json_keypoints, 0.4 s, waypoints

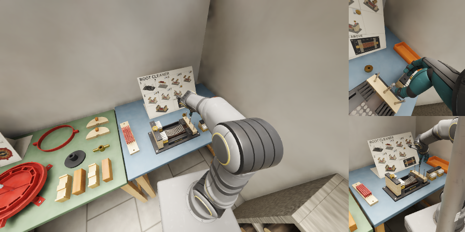R 457 -91 158, 17 8 -98, 37 -93 -2, 44, tips 13 11 104, 20 67 105, 5 67 105. Base. Camera 16 140 658, 66 -16 -74, -23 -97 0
{"arm": {"points": [437.2, -101.1, 276.3, 445.5, -61.1, 158.9, 469.3, -120.7, 157.9], "thumb": [12.8, 10.5, 104.5], "index": [19.7, 67.2, 105.0], "middle": [5.1, 67.4, 105.1]}, "base": [0.0, 0.0, 0.000]}

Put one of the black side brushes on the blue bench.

{"arm": {"points": [431.9, -79.1, 197.5, 449.7, -42.1, 80.3, 463.0, -105.0, 80.1], "thumb": [12.9, 10.0, 104.4]}, "base": [-0.1, 0.1, 0.000]}
